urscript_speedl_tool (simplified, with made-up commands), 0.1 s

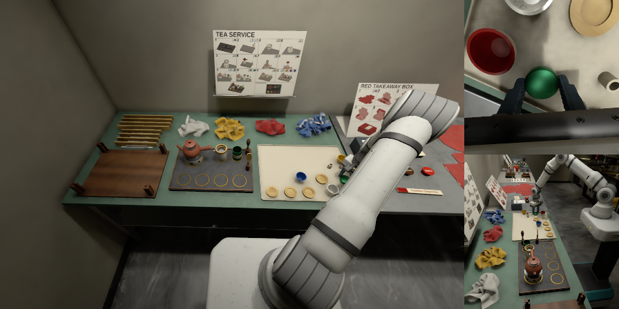R 550 780 481, 0 100 -1, -55 0 83, 47. Base. Camera 806, 0 78 63, 100 0 0

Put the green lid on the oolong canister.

speedl(in_tool([0.018, 0.018, -0.133, 0.00, 0.00, 0.00]), a=5)
rq_move(166)
set_base([0.000, 0.000, 0.00])
